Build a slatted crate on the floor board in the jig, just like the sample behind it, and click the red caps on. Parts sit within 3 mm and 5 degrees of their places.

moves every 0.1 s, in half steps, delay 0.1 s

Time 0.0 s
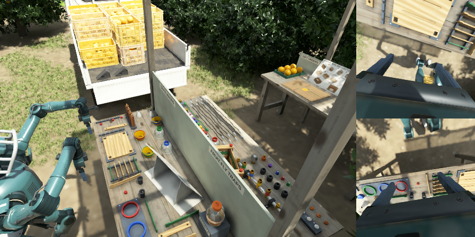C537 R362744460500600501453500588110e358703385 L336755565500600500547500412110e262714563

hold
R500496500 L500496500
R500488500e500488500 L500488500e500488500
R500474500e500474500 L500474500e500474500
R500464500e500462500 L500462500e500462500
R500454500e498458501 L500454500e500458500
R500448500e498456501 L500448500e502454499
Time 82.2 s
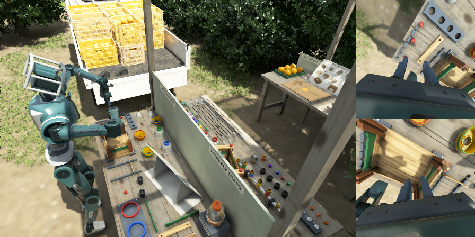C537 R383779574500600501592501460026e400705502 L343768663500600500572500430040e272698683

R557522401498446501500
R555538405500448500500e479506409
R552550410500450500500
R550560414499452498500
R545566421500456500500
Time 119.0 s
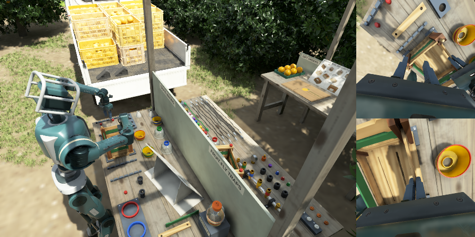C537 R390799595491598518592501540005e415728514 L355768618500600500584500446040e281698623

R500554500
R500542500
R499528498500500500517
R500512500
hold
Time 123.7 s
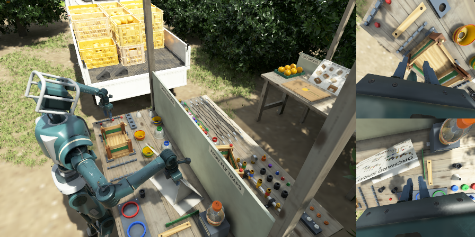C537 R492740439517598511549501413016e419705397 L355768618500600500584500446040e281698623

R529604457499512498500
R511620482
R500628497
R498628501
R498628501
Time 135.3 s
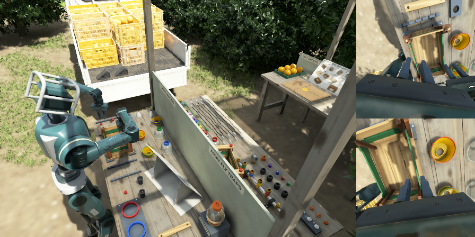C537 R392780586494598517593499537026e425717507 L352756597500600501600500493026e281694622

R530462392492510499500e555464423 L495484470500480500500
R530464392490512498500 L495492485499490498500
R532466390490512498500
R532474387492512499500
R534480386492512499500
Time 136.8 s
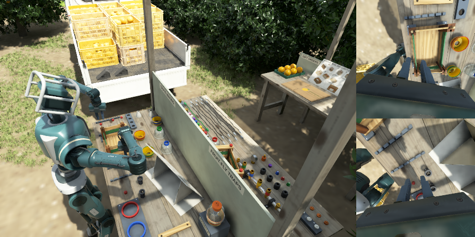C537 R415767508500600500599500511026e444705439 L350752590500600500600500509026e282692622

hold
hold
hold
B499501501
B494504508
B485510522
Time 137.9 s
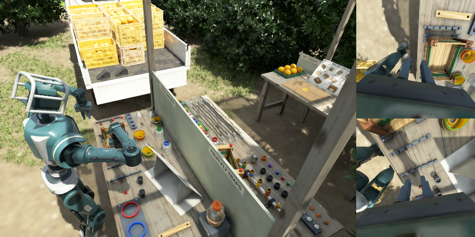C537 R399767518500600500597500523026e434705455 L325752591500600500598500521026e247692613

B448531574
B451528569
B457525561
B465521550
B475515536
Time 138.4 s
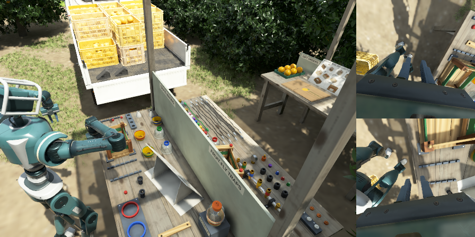C537 R359767531500600499588500547026e410705479 L269752583501600500589499546026e189692584

B486508521
R504502502 B496503508
B505503504
B513505508
B519509514
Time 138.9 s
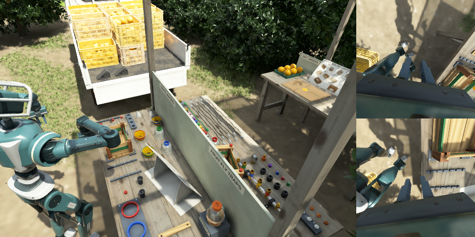C537 R345767533500600500583500555026e403705486 L250752576501600500584499554026e175692574

B525512520
B531516525
B536519530
B541522534
B546524538
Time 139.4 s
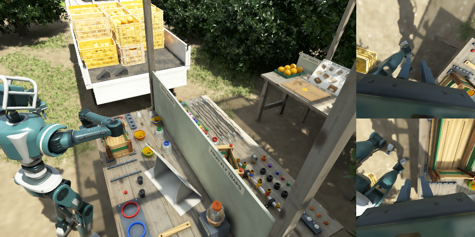C537 R341767555500600500579500562026e402705511 L243752590500600500580500561026e168692582

B551526542
B555529545
B558531548
B561532550
B563533552
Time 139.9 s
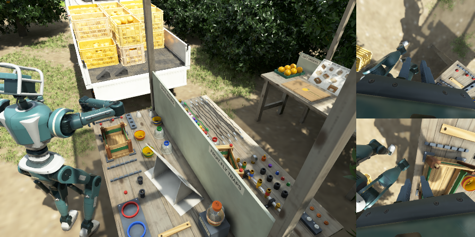C537 R329767591500600500569500572026e394705562 L227752613500600500571500571026e152692595

B565535553
B565535554
B566535554
B566535554
B565535553
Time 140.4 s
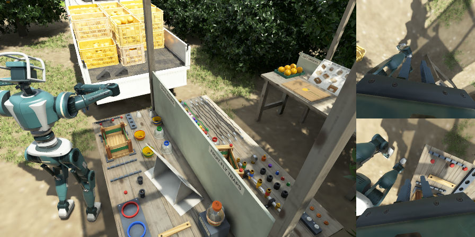C537 R304767639500600500554500584026e373705623 L199752640500600500556500583026e129692608

B563534552
B561533551
B558531548
B555529545
B551526542
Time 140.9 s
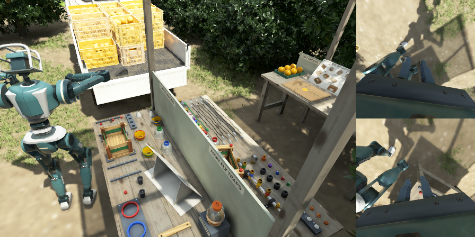C537 R270767680500600500537500593026e342705677 L167752661500600500539500592026e105692617

B547524539
B542521534
B537519530
B531516525
B525512520
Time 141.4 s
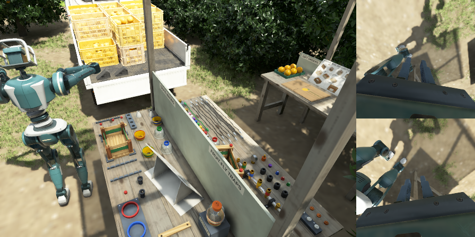C537 R238767707500600500523500597026e313705711 L139752673500600500524500597026e087692620

B519509515
B512506510
B505503505
B502500500
B504498496
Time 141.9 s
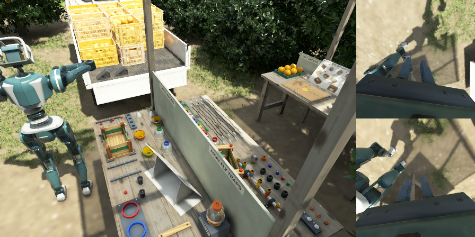C537 R227767715500600500518500598026e302705723 L130752676500600500519500598026e080692620

L501500502 B509497493
B514496491
B518494488
B521493484
B525492481
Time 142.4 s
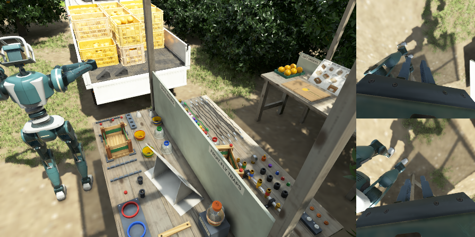C537 R229767719500600500520500598026e304705726 L131752682500600500521500598026e080692629

B529491478
B532489476
B536487473
B539486471
B543485468
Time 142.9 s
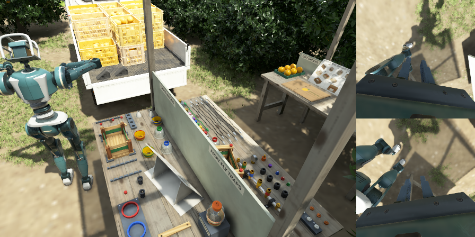C537 R237767735500600500528500596026e313705734 L137752707500600500530500595026e081692657

B546484465
B549483462
B552481461
B555480459
B557479457
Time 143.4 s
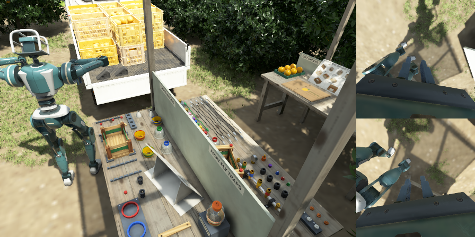C537 R252767757500600500541500591026e327705747 L149752742500600500542500591026e087692700

B559478454
B562477452
B564477451
B566476450
B567475449
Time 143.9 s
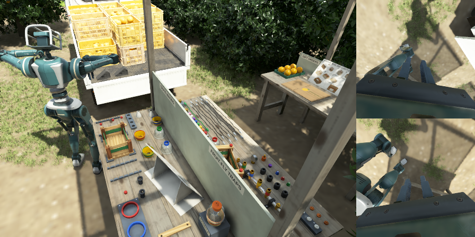C537 R276767782500600500555500583026e348705760 L172752785500600500557500582026e103692754

B569474447
B570474446
B571474446
B572473446
B573473445
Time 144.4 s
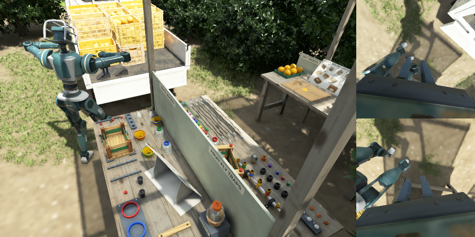C537 R308767806500600500570500571026e374705770 L206752829500600500571500570026e133692811

B574472444
B574472443
B574472443
B573473444
B572473445
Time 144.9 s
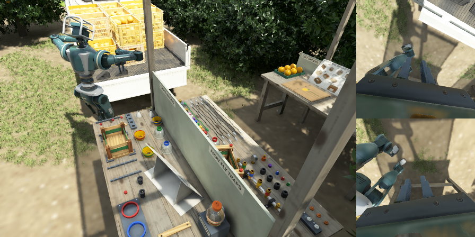C537 R342767823500600500582500557026e404705776 L246752864500600500583500556026e176692865

B572473445
B572473445
B570474447
B569475448
B567475448
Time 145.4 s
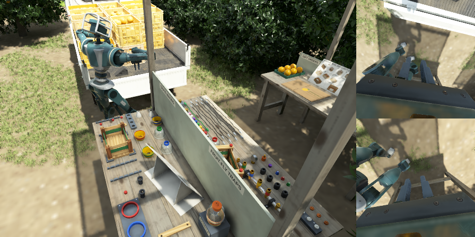C537 R387767834500600500593500537026e433705775 L302752896500600500593500536026e228692908

B566476450
B564476451
B562477453
B559478455
B557480457
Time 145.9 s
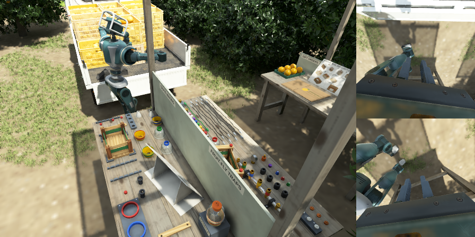C537 R424767836500600500598500520026e459705769 L352752912500600500598500518026e282692937

B554481459
B552481460
B549482463
B546484465
B542486468
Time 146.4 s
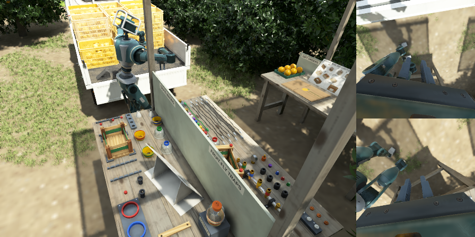C537 R455767832500600500600500505026e479705761 L395752918500600500600500504026e329692954

B539487470
B536488473
B532489476
B528490479
B524491482
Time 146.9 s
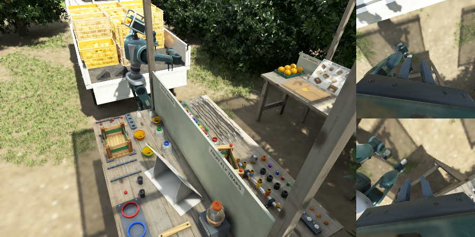C537 R476767827500600500600500494026e493705754 L426752918500600500600500493026e364692961

B521493485
B517495487
B513496490
B508497493
B504498497
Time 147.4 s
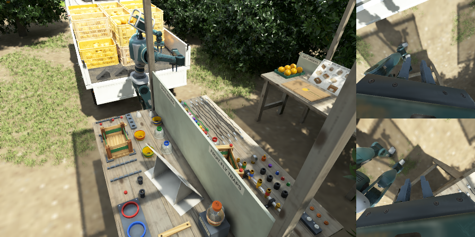C537 R486767823500600500599500489026e499705749 L441752917500600500599500488026e382692963

B503500498
B505502497
B509503493
B515504489
B520505485
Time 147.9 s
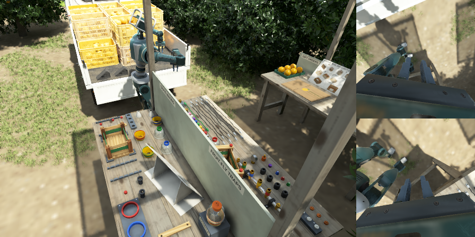C537 R489767823500600500599500487026e501705749 L445752918500600500599500486026e386692965

B525507481
B530508478
B535509475
B539510471
B544512467
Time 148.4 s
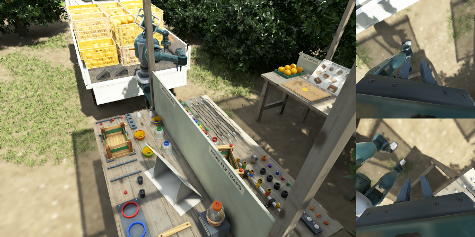C537 R500767825500600500598500480026e506705750 L462752922500600500598500479026e408692974

B548513465
B551513462
B555513459
B558514457
B562515455
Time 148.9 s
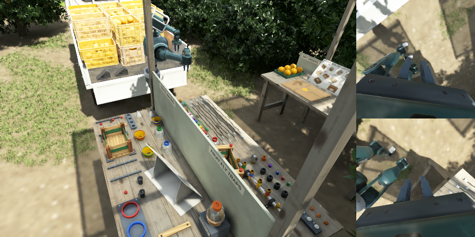C537 R517767827500600500595500469026e516705751 L492752928500600500595500468026e448692986

B565516452
B567517450
B569517448
B571517448
B573517447
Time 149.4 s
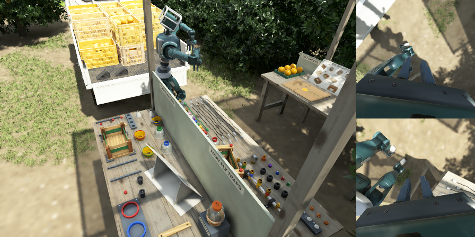C537 R544767825500600500588500453026e530705751 L536752929500600500588500452026e504692995

B574518446
B574518445
B575518444
B575517444
B575517445
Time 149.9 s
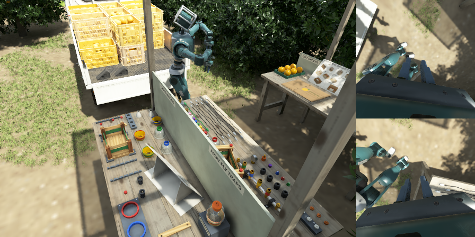C537 R576767817500600500576500435026e545705748 L591752920500600500575500434026e568692992

B574518446
B573518446
B571517447
B569516448
B568516450
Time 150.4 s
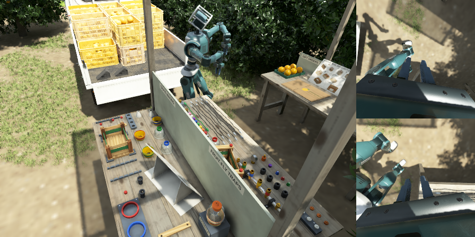C537 R601767805500600500563500422026e559705742 L634752904500600500562500421026e630692976

B566516451
B563516454
B559515456
B556514458
B552513461
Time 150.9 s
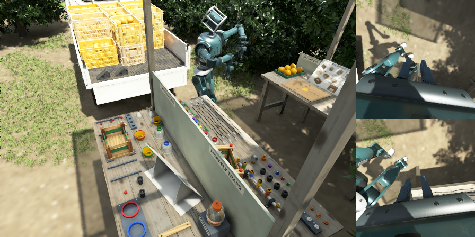C537 R624767787500600500547500412026e570705735 L677752878500600500545500411026e681692953

B548513464
B545512467
B541511470
B536509474
B531508477
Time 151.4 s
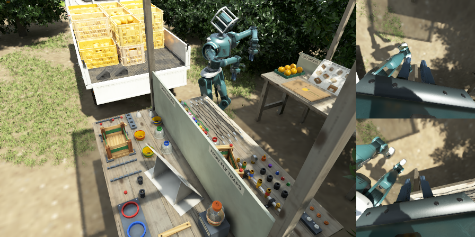C537 R637767774500600500536500407026e578705728 L699752858500600500535500406026e716692930

B526507480
B521506484
B516505488
B511503492
B506502496
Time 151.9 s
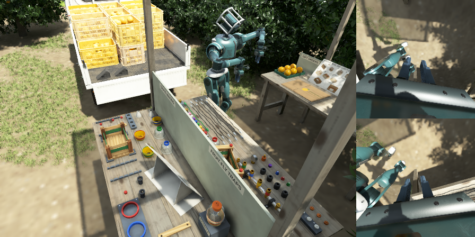C537 R644767765500600500529500404026e581705724 L713752844500600500527500404026e733692916

B503501498
B504501496
B509502493
B515504489
B521506485
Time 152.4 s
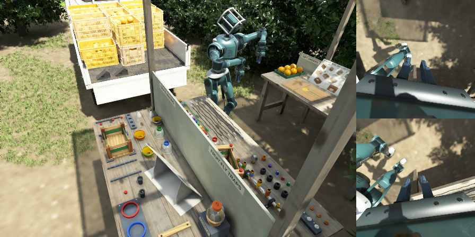C537 R645767763500600500527500404026e582705723 L715752840500600500525500403026e737692912

B525508481
B530509477
B535509473
B540510470
B544512467
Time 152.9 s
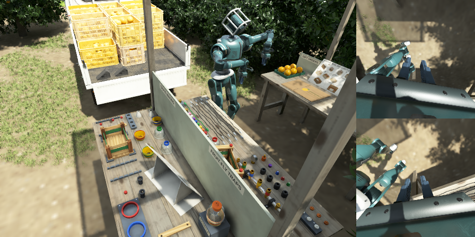C537 R651767754500600500520500402026e585705719 L727752826500600500518500402026e753692896

B548513464
B552513461
B556514458
B559515456
B562516453
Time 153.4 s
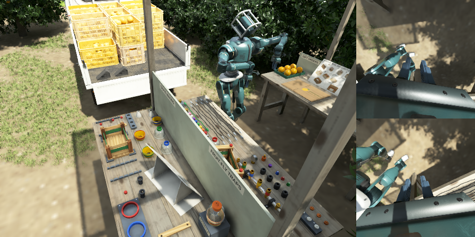C537 R661767736500600500506500400026e590705710 L745752797500600500505500400026e781692863

B564516451
B567516449
B570517448
B572518446
B573518445
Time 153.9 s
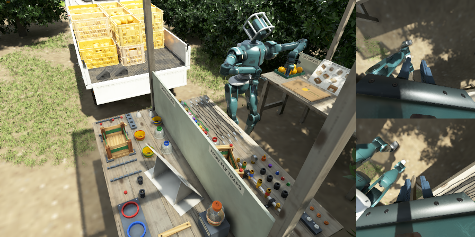C537 R669767710500600500488500401026e595705698 L763752755500600500487500401026e810692814

B574518444
B575518444
B575518444
B575518444
B575518443
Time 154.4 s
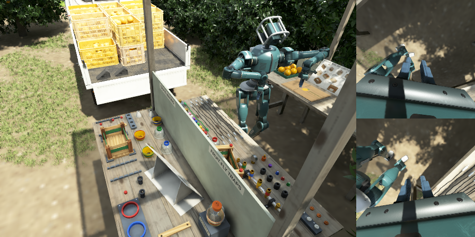C537 R673767683500600500470500405026e598705683 L774752710500600500469500405026e832692753

B574518444
B573518445
B570517447
B569517448
B567516449
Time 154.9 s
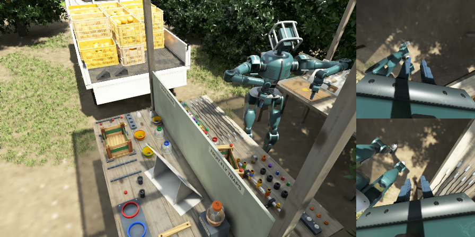C537 R670767650500600500450500414026e597705669 L775752654500600500448500414026e841692689

B565516451
B562515454
B558515457
B555514459
B551513461
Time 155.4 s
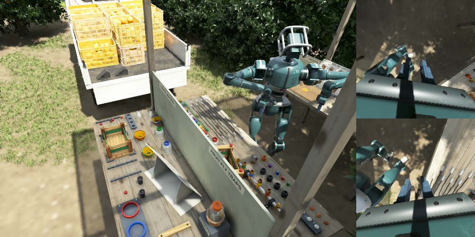C537 R664767627500600500437500423026e594705656 L767752614500600500435500424026e838692634

B547512464
B542512467
B538511471
B534509475
B529508478
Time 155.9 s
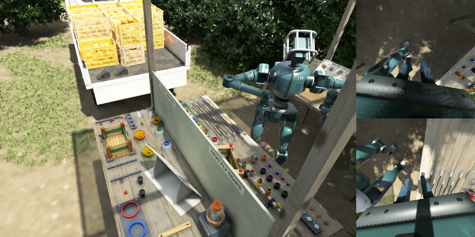C537 R656767609500600500427500432026e591705648 L757752583500600500426500433026e830692594

B524507482
B519505485
B513504490
B508502494
hold
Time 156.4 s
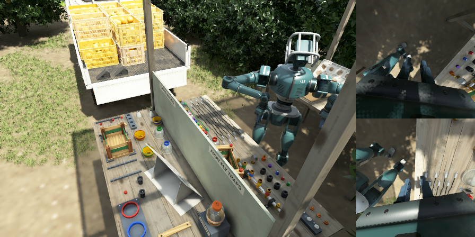C537 R650767600500600500422500437026e589705643 L749752566500600500421500439026e824692575

hold
hold
B504501498
B513503491
B527507482
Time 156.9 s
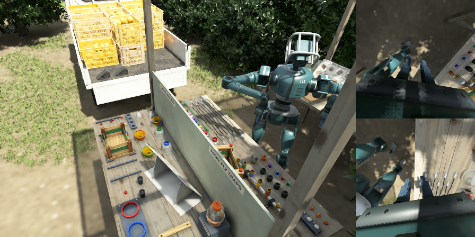C537 R650767600500600500422500438026e589705643 L749752565500600500421500439026e823692574

B540510473
B551512466
B558513461
B561514459
B561514459
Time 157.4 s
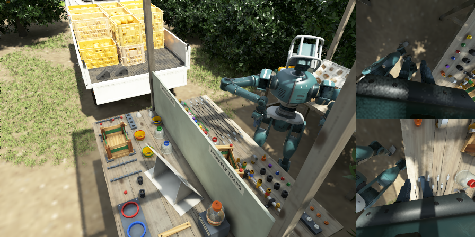C537 R641767585500600500416500446026e584705635 L735752541500600500415500447026e811692542

B556513462
B548512467
B537509474
B525506483
B511503492
